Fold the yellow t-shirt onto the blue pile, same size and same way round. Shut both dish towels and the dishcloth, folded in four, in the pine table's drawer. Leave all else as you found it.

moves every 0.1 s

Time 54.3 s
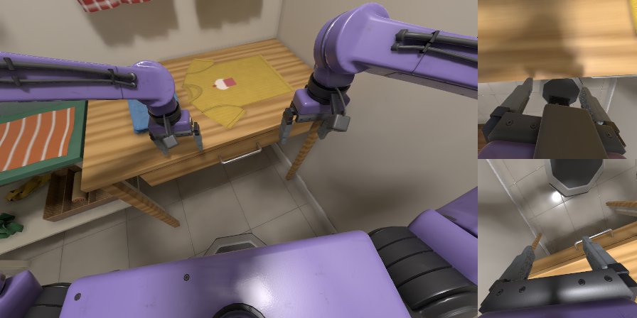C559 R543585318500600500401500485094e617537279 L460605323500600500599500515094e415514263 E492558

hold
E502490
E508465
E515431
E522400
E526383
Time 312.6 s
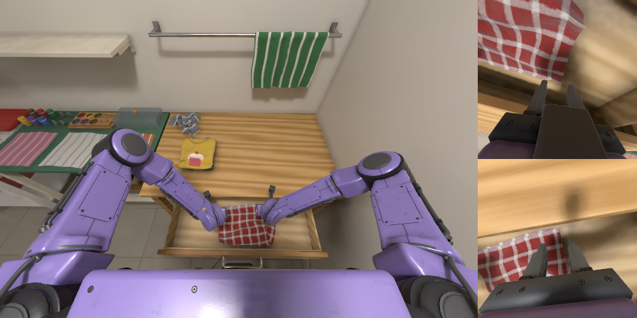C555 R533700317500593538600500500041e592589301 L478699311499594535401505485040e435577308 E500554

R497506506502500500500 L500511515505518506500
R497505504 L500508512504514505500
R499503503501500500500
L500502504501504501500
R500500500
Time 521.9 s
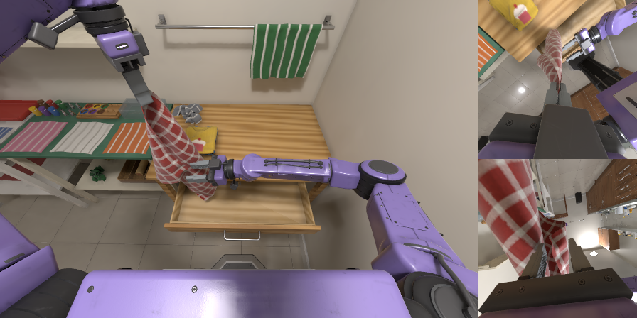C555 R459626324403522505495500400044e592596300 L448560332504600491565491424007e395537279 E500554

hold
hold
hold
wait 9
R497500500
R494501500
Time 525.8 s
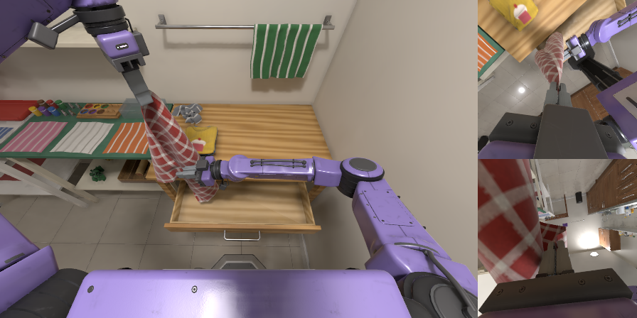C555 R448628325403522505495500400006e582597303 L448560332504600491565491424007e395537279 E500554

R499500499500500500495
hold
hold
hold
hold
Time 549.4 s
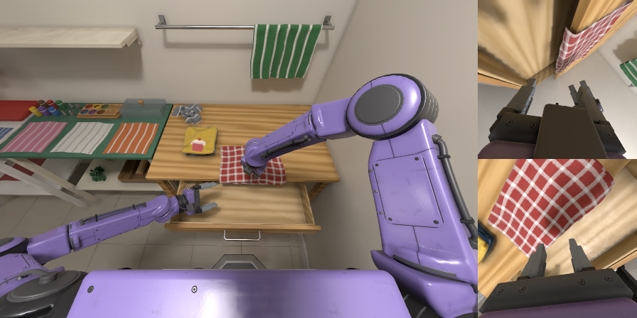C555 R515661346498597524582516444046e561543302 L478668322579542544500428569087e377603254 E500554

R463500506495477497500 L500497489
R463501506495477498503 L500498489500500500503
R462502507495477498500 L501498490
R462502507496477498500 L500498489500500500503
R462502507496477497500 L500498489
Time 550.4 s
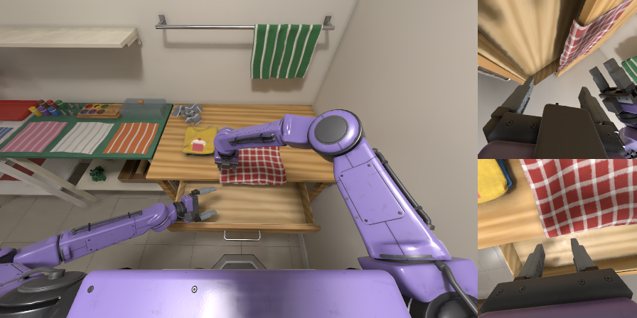C555 R489662351495599510600505495052e552563307 L478667315579542544500428569093e375602248 E500554

L500500499
hold
hold
hold
hold
L503498498500502500500
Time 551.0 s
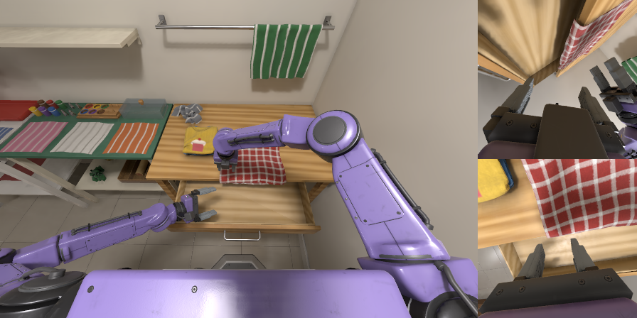C555 R488662351495599510600505495052e552564307 L478667315579542544500428569093e375602248 E500554

L506496494500504499500
L510493490501506499500e500499501
L514492484501509498500e500500501
L517491478502512499500e500500501
L519491472501515500500e500498504
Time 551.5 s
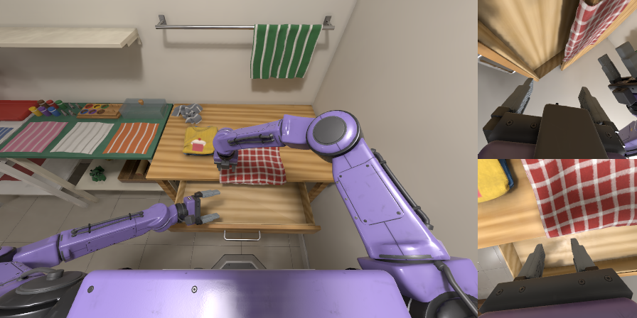C555 R488662351495599510600505495052e552564307 L483664309584540535507427568093e375601249 E500554

L519492467501518502500e500497504
L518495462500520504500e499496505
L514499459500520507500e500496505
L510504459500520510500e499496506
L504509461501519514500e499495506
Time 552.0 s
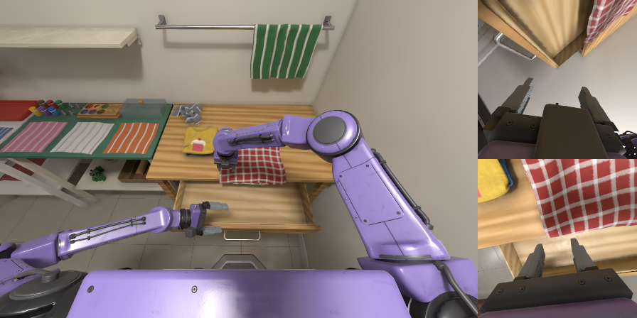C555 R488662351495599510600505495052e552564307 L489663294587547512530428563093e375600251 E500554

L498514466502517517500e500496506
L491517473503513520500e499494506
L487518483505509522500e499495506
L483517492508505522500e500495505
L482514502510502521500e500495505
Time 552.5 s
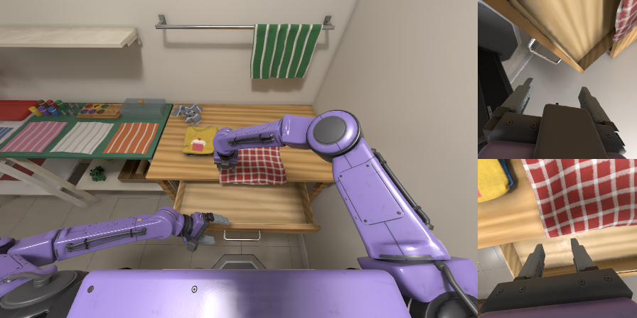C555 R488662351495599510600505495052e552564307 L485670285572570504558437551093e375598253 E500555

L481510509511498519500e501495505
L483506515512496517500e500496505
L485502518513494514500e500496504
L487499519513494511500e500497503
L490497518511494508500e500498502
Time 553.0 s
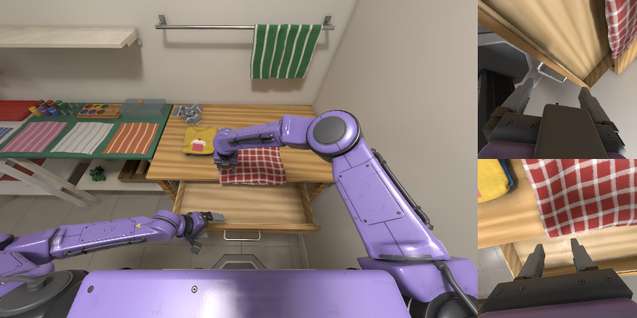C555 R488662351495599510600506495052e552564307 L478672291555581521568442545093e374596254 E500554

L493496515509495506500e500499502
L496496510507496503500e500499501
hold
L499499502
hold
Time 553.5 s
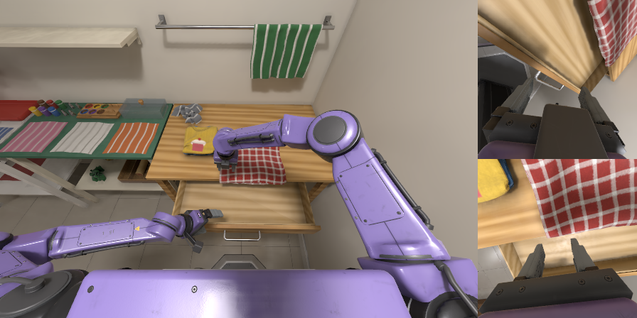C555 R488662351495599510600506495052e552564307 L477670294551581529568442544093e374595255 E500554

hold
B502500500
L500500500 B510500500
B525500500
B540500501
B552500501
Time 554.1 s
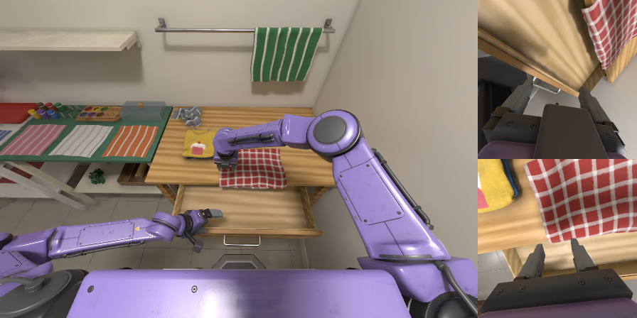C555 R488662352495599511600506495052e552564310 L477670295551581530568441543093e374595257 E500555

B559500501
B561500501
B558500501
R500498498 B550500501
B539500501
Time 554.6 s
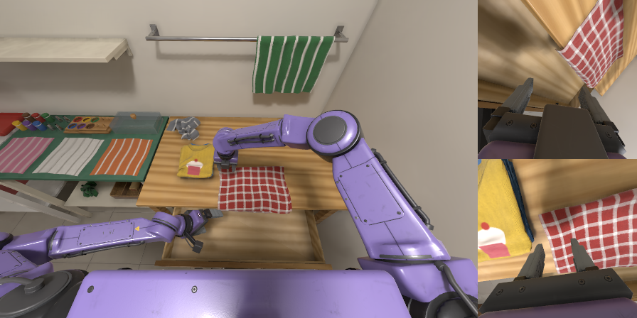C555 R488663350495599510600505495052e552563306 L477671294551581529568442544093e374595254 E500554

B524500501
hold
hold
hold
hold
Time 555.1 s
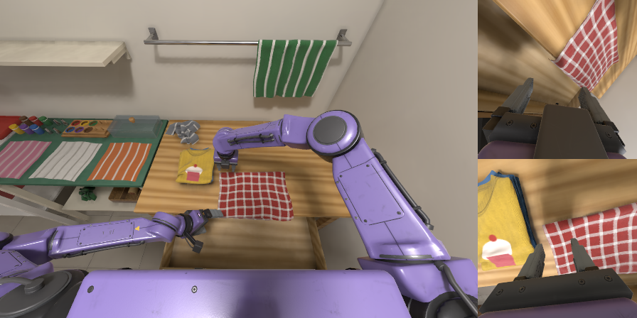C555 R488662351495599510600506495052e552564308 L477670295551581529568441543093e374595256 E500554

hold
hold
hold
hold
R497506500500499499500 L504506500501500499500
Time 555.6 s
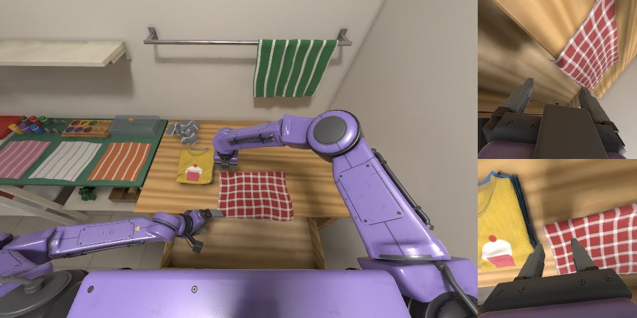C555 R488662351495599510600506495052e552563307 L477670294551581529568442544093e374595255 E500554

R493514503499499498500 L507515503503500497500
R489524505498498497500 L512525507504501495500
R487530506497497497500 L515530509506501493500
R488532505497497497500 L517531510507501492500
R490531504498497497500 L519529511507500491500e514533494
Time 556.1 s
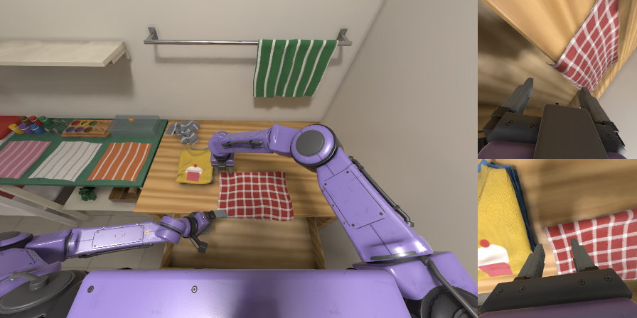C555 R485671352498600507600502498052e545574306 L481679297556576533565435539093e378602256 E500554

R493528503 L519527512506500491500e516539482
R495527502 L518525514506499492500e518542473
R497524502 L516521515505498492500e519539471
R497521501 L514516516505497493500e518533475
R498517501 L512510517504496494500e516525483
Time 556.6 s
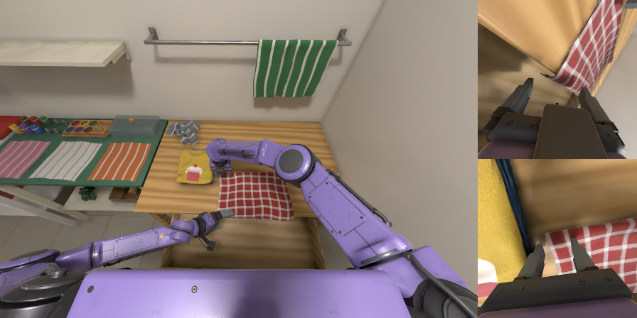C555 R482682354500600506600500500052e538585303 L489689302564566539556425535093e384617249 E500554

R499514500 L510505517503497496500e513519490
R500511501 L508502516503497497500
R500509500 L507501515502498497500
R500507500 L505500513502498498500
L504500511e506507498
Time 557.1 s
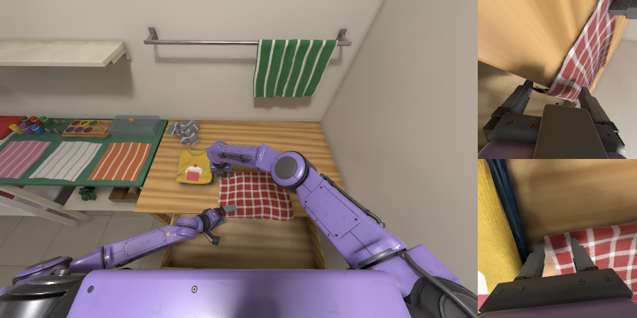C555 R482686354500600506600500500052e536590302 L492691309566561544551421534093e389623247 E500554

hold
L501500503500499499500
hold
hold
L500500500500500500500
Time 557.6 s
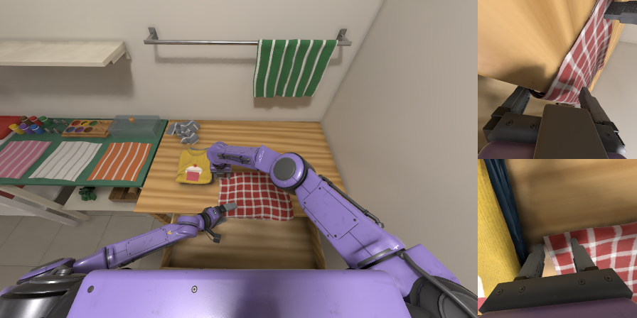C555 R482687354500600506600500500052e536590301 L492691310566560545550420534093e390625246 E500554

hold
L500498500
L500495499
L499492498500500500496
L499489496501500499500e497498491
L499488494501500499492e497499487
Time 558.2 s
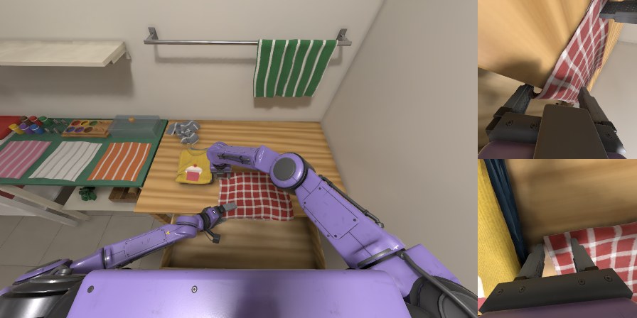C555 R482687354500600506600500500052e536590301 L492688310566560545550420534080e389624245 E500554

L499488491e497499484
L498488490501500499491e496497485
L497488489501500498500
L496486491502500498483
L496487492501500498500
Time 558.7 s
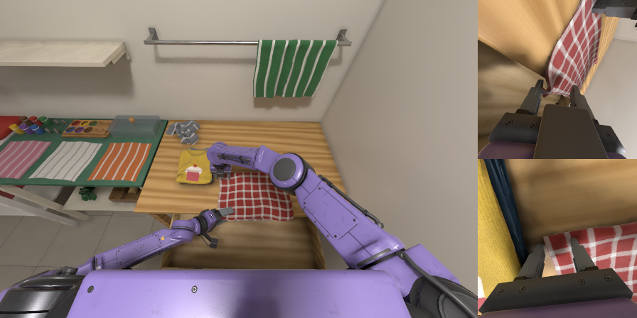C555 R482687354500600506600500500052e536590301 L491683306567558546548418532055e387623239 E500554

L496488496501500498491
L497489499
L499493502
L501496505
L502499508501500500497
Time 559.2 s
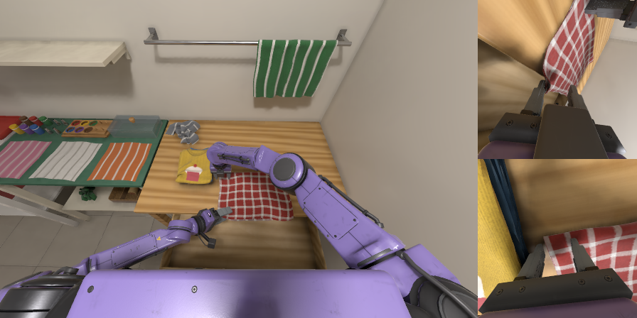C555 R482687354500600506600500500052e536590301 L491680306568557546547418532043e386620239 E500554

L503501509
L503501508
L503501506
L501501504
hold
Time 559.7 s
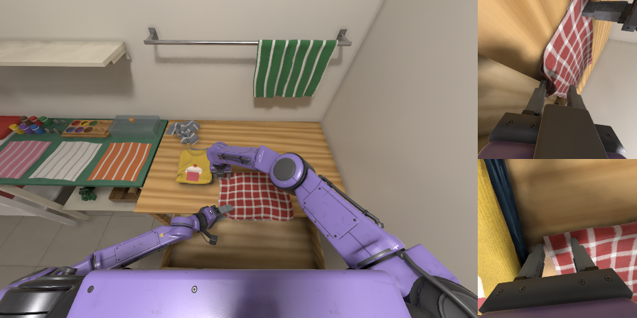C555 R482687354500600506600500500052e536590301 L491680308568556547547417531043e387622240 E500554

L500500501
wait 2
L504500500500500499500
L507500500501500498500
L508500500
L507500500501500498497
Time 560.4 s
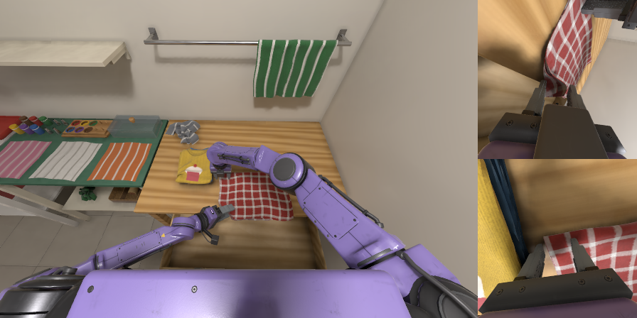C555 R482687354500600506600500500052e536590301 L493680309569555547545416531041e388623240 E500554

L502500500501500498500e503504493
L496500500502500498500
L491500500502500498500
L490500501501500498500
L493500501501500498500
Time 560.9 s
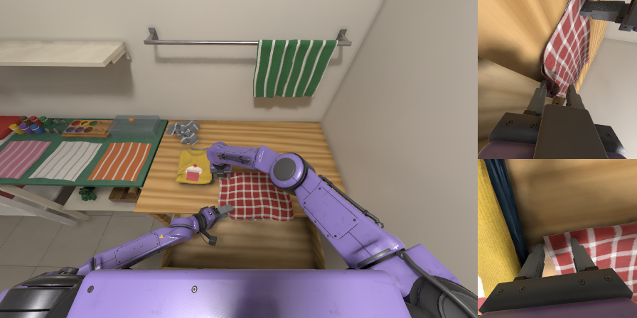C555 R482687354500600506600500500052e536590301 L491680309571552548543415529040e387623238 E500554

hold
hold
hold
hold
L499502500500500501495
L499503499499500501486
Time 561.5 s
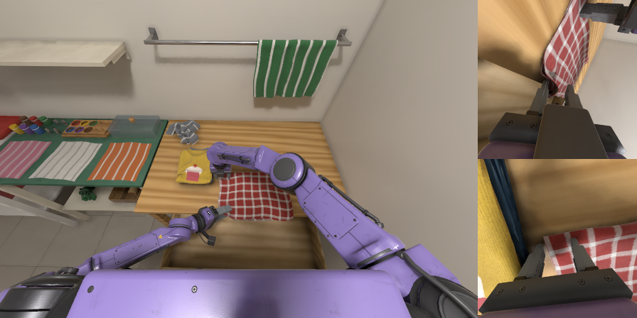C555 R482687354500600506600500500052e536590301 L491680309571551548543414528026e387622238 E500554

L498504499
L498505498499500501491
L497505498
L497506498499500502493
L497505498
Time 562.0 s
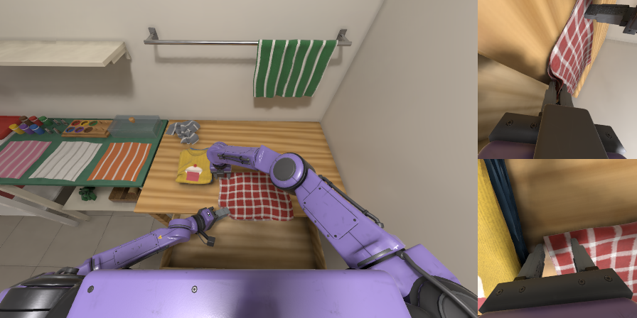C555 R482687354500600506600500500052e536590301 L490682308570553548544415530010e387622238 E500554

L497505498499500501497
L497505497e501502494
L497505497
L498504497
L498502499
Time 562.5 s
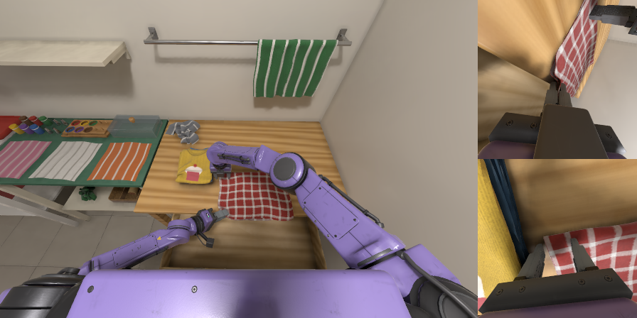C555 R482687354500600506600500500052e536590301 L489684307570554547544416530007e387622236 E500554

L499502499
hold
hold
hold
hold
hold
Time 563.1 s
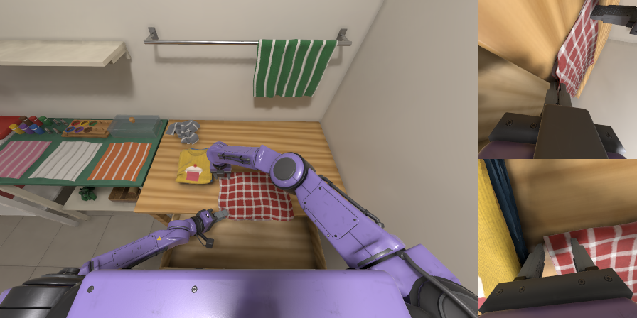C555 R482687354500600506600500500052e536590301 L489684307570554547545416530007e387622236 E500554

hold
hold
hold
hold
L501494501499501503500
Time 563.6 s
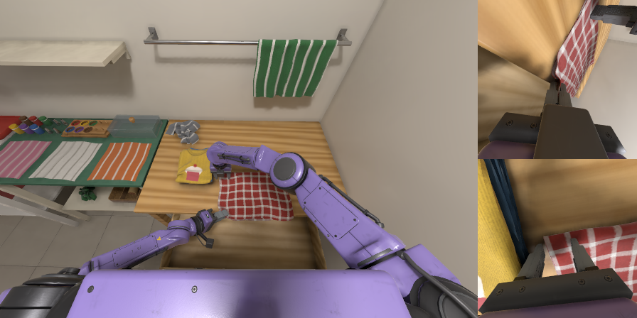C555 R482687354500600506600500500052e536590301 L489684307570554547544416530007e387622236 E500554

L502487502498502507500
L505479504497504512500
L507474505496506515500
L509472506495507517500
L510471506495507517500
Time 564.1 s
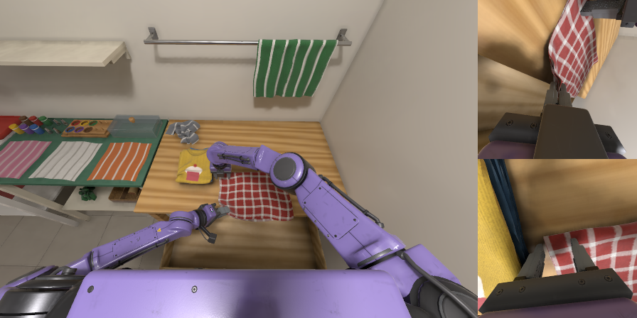C555 R482687354500600506600500500052e536590301 L490677308563566541558425531007e386621242 E500554

L512472507497506516500
L513472508500506514500
L516473509501506512500
L519474509502506511500
L521475511502505511500
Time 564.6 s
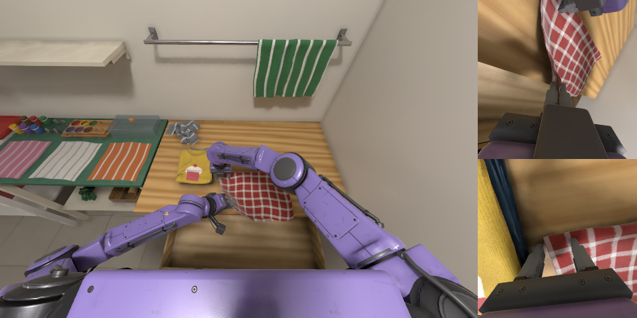C555 R482687354500600506600500500052e536590301 L496665311552577536574438526007e392625254 E500554

L523476512502505511500e534515531
L525477512502505512500e538514533
L527479511502505511500e540512533
L524483509502504509500e536508529
L519487507501503507500e529505523
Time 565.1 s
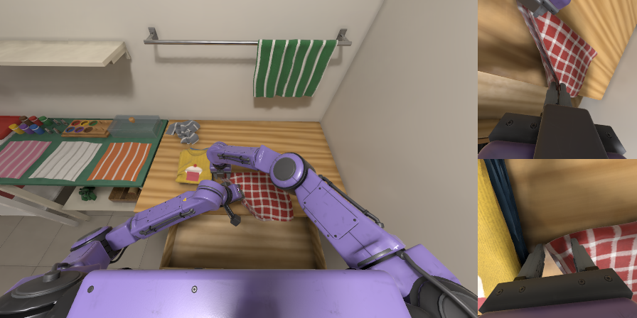C555 R482687354500600506600500500052e536590301 L506657316542584535584450519007e407630267 E500554

L512492504
L506495502500501502500
hold
hold
hold
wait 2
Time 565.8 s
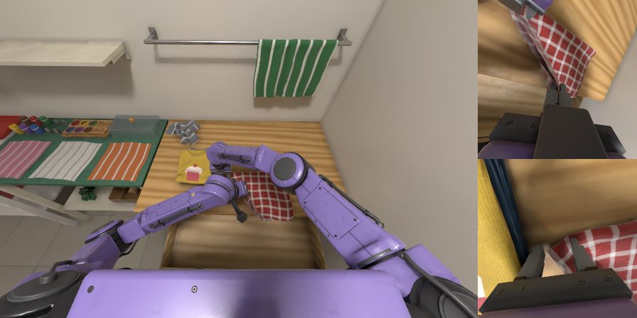C555 R482686354500600506600500500052e536590301 L509655317539585534587453518007e411630270 E500554

R501501501500500500493
R503501501500500500487
R504502501
R505502501500500501493
R505501501
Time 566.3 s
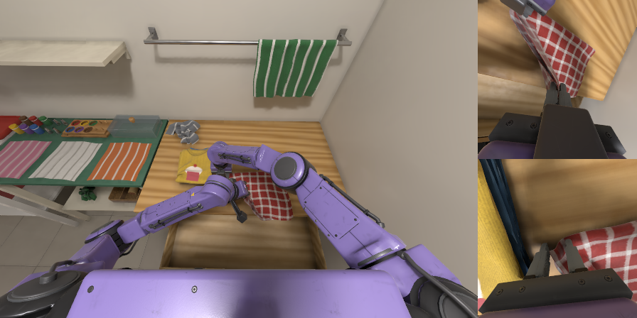C555 R483686354501600506600499499032e537590302 L509655317539585534586453518007e411630270 E500554

R505501500501500501493
R505501500 L500500501
R506502500501500500494 L499501502
R506502501 L498502504
R505502501500500500493 L498503505
